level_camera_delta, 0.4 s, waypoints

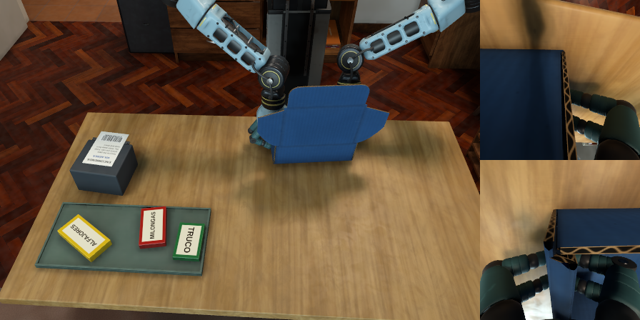R 70 801 809, 1 99 -13, 100 0 6, 6, tips 19 -12 107, 19 10 106, -19 10 107, -19 -12 108. L 270 795 819, 2 90 -43, 100 1 7, 7, tips 19 11 107, 19 -12 108, -19 -13 107, -19 10 107. Base. Camera 802, -2 73 69, 100 2 0

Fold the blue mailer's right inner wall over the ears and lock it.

R500493496471500498499t500500499i500499500m500497498r500502498 L500505498497500499497t500500501i500503498m500501499r500499499 B500500500
